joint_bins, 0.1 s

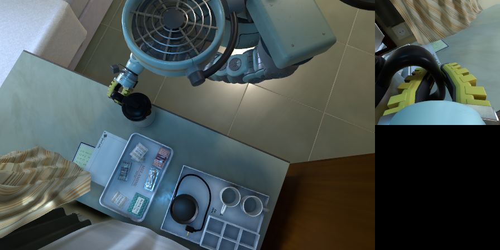R joints 111 20 13 3 91 -26 87, 75 -521 104, 53 -81 -27, -85 -50 -17, 13. Torso joints 539. Camera 468 -370 1074, -19 8 -98, 37 93 0

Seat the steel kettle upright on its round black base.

127 129 131 127 129 126 131 31 128
